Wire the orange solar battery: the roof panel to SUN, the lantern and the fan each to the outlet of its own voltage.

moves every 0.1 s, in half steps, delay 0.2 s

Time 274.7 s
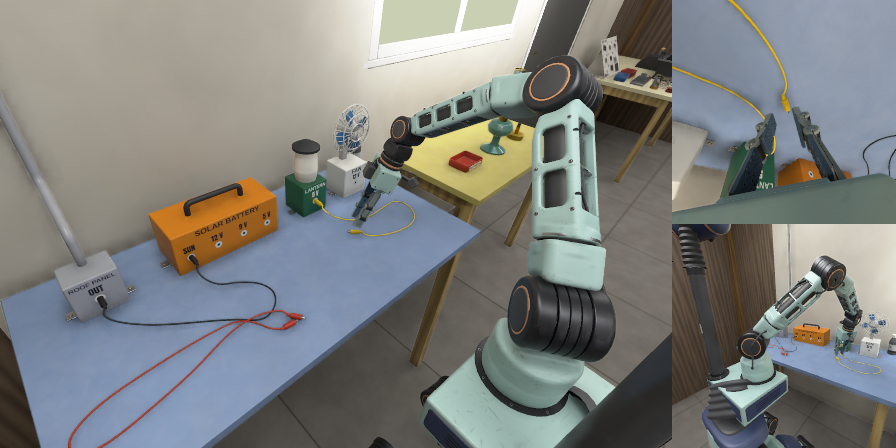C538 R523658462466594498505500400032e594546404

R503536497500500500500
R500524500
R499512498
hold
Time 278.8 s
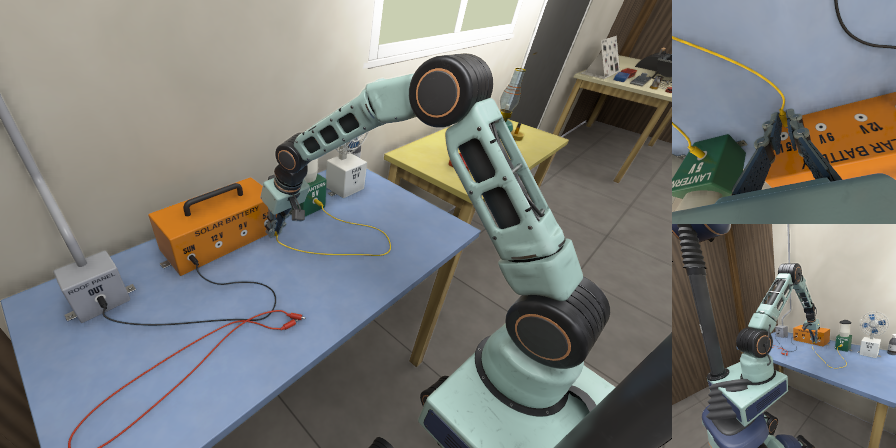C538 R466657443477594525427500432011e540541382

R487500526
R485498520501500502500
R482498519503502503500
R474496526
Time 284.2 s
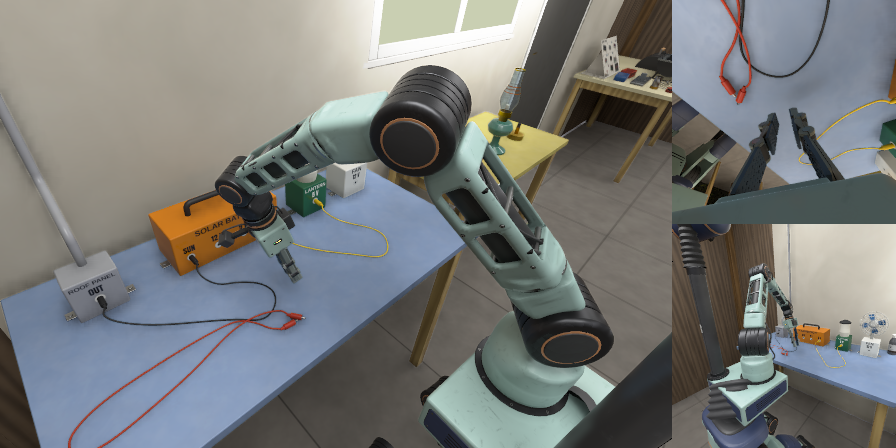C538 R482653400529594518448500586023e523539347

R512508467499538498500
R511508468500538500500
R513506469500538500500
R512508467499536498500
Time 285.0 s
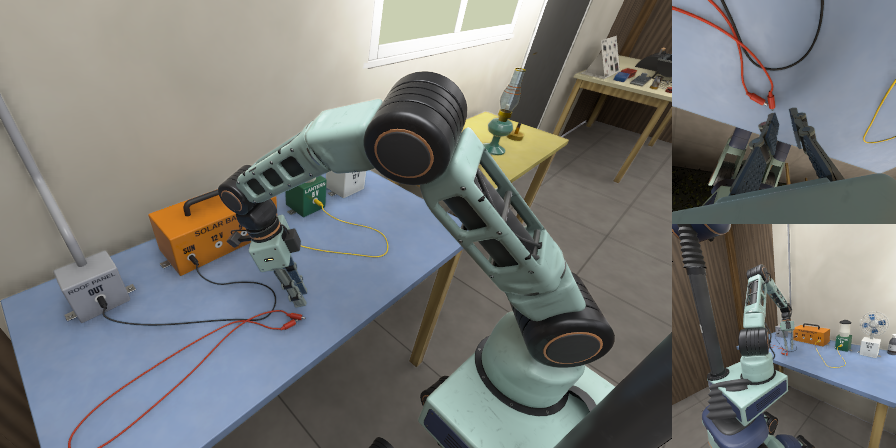C538 R487657386534594499502500600023e522540344

R504502489499512498500
hold
hold
hold
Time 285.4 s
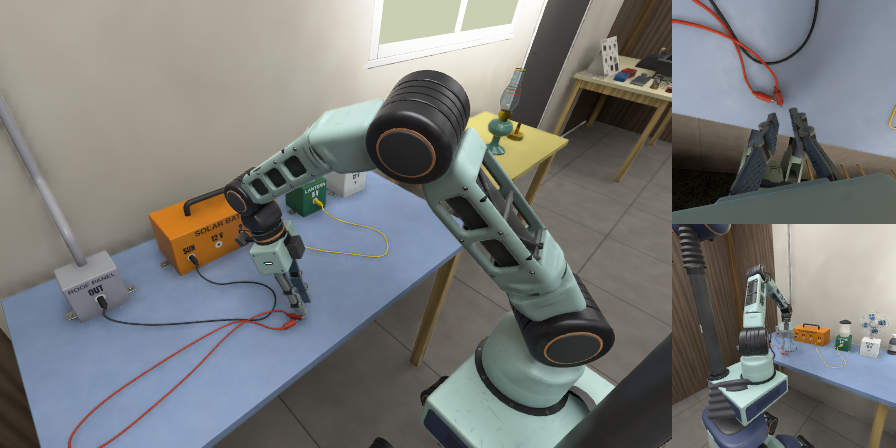C538 R489657383534594493519500598023e522540344

R504510499501500502500
R507520499501502502500
R509530498
R506538498
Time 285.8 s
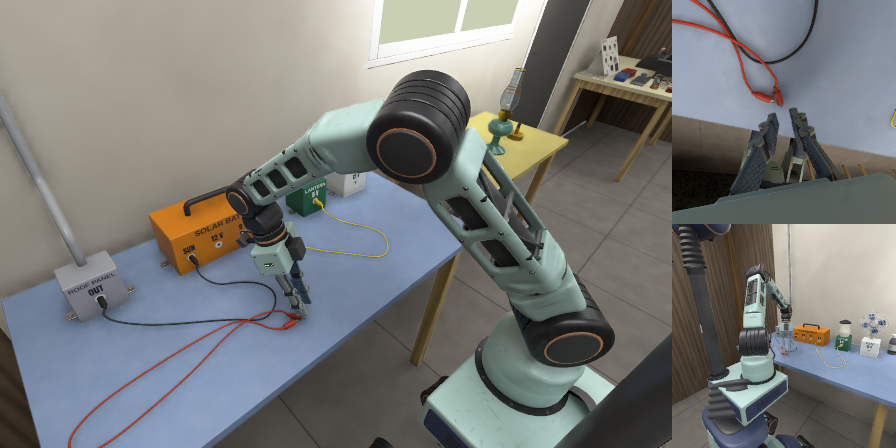C538 R489659382533594494519500598023e522540344

R503536497
R500526500
R494514502
R484504503
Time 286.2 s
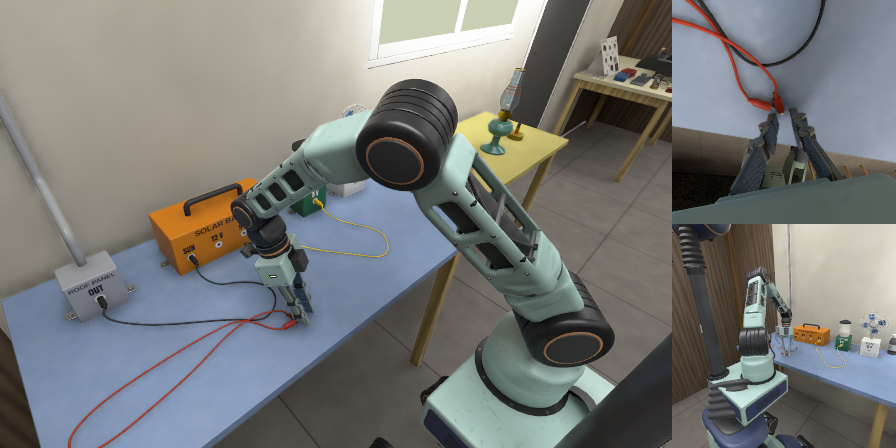C538 R490666382533594493520500598023e520542344

R477504503
R473502504
R473502504
R480502503
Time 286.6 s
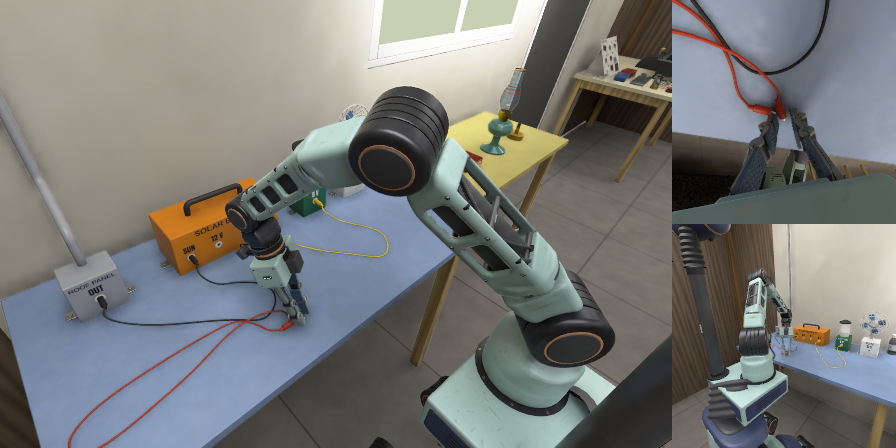C538 R488667383534594494520499598023e518544345

R488502502
hold
R496502501
R496502501498500501490
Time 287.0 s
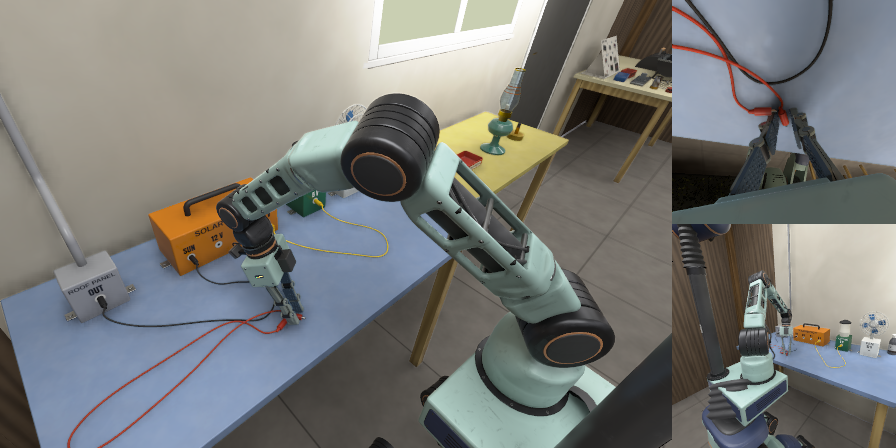C538 R484667383534594494520499598023e516547345

R497502500498500501477
hold
R499502498
hold
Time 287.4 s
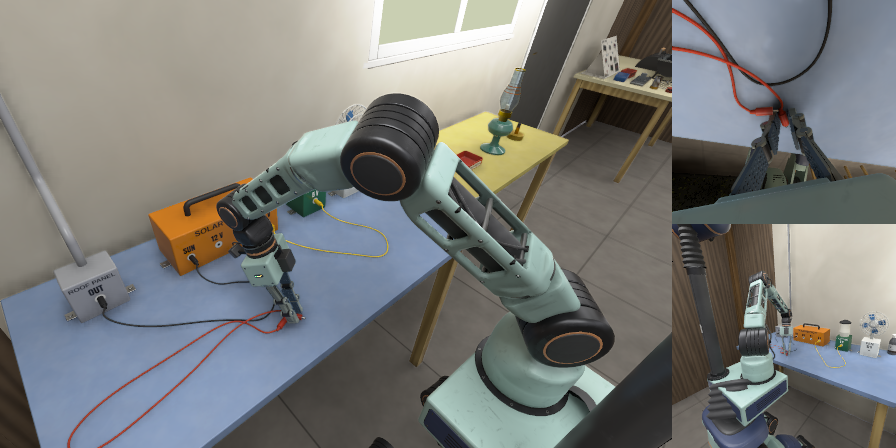C538 R484667383534594493520500598013e516547345

hold
hold
hold
hold
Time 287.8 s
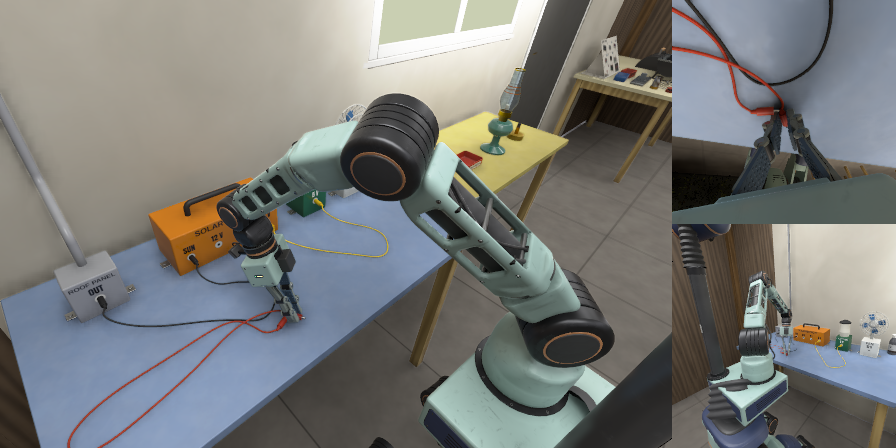C538 R484667383534594493520500598011e516547346

hold
R496490501
R494478502
R489460506501492502500
R483452508500484500500
R482464512500474500500
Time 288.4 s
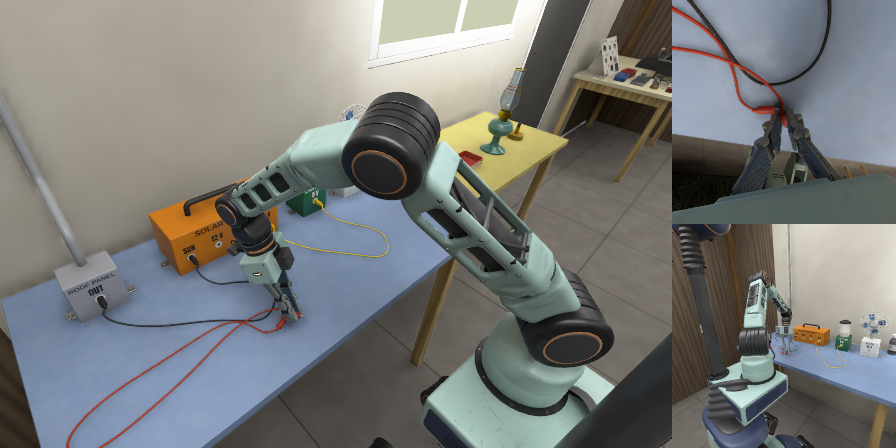C538 R483665383533594493520500598011e516546345

R481484515500466500500
R481492515502464499500
R481494515502462499500
R482494512501462502500
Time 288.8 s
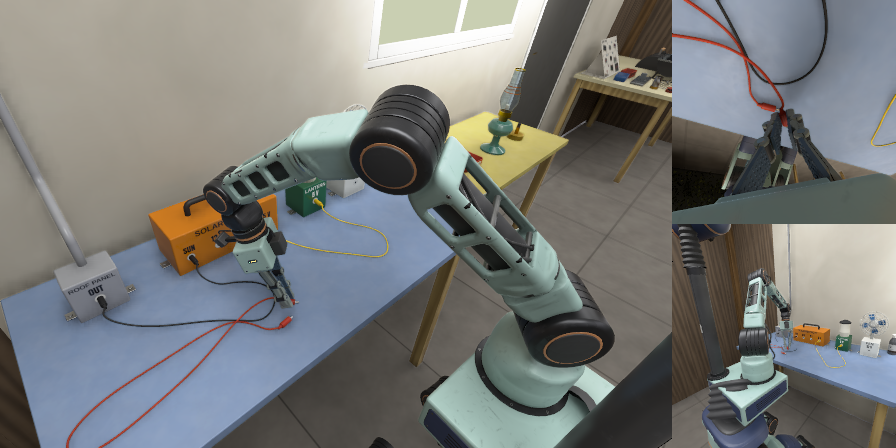C538 R479657386533594499501500600011e518544345

R483494514501464502500
R481494515501462502500
R481494515500462500500
R480494513500464500500
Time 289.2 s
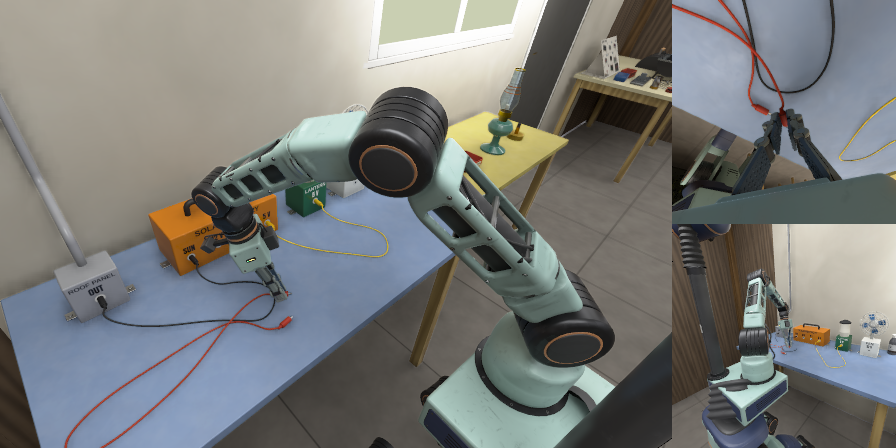C538 R475656389532594509474500596011e518544344

R481494515501462502500
R481494515501462502500
R481492515500462500500
R481494515500464500500
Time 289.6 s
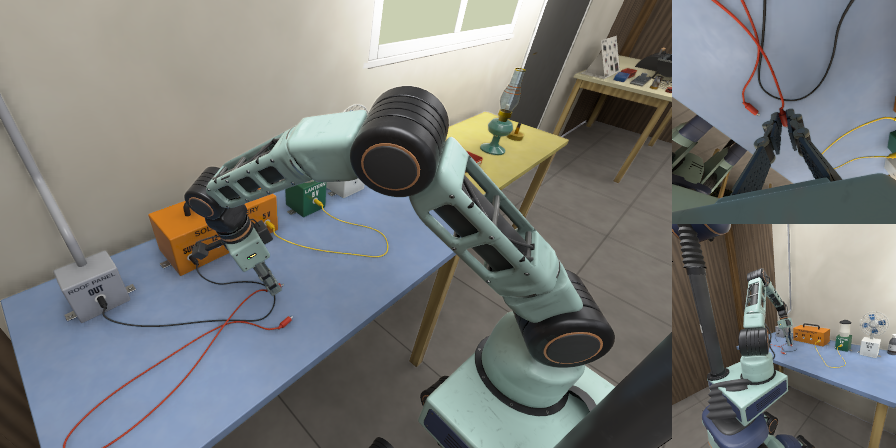C538 R471655392528594518447500585011e518543344

R481494515501464502500
R483494514501464502500
R482494512500464500500
R481494515500462500500
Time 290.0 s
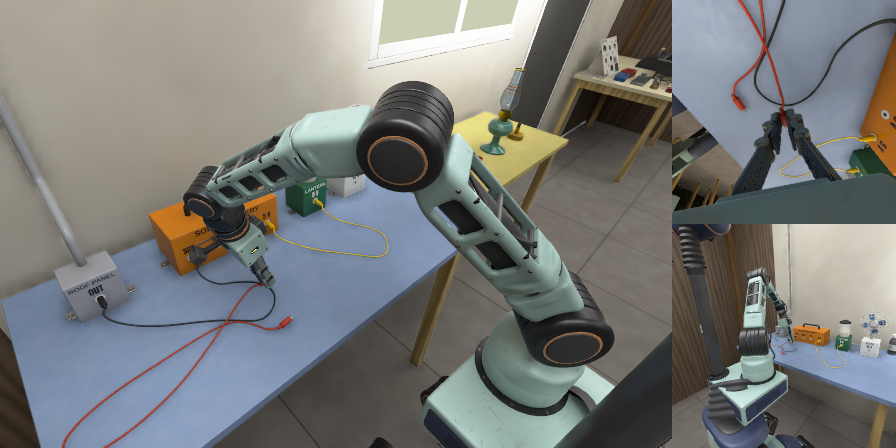C538 R466653395522594525425500566011e520542344

R481492515501462502500
R480492513501464502500
R480492513500464500500
R481494515500462500500
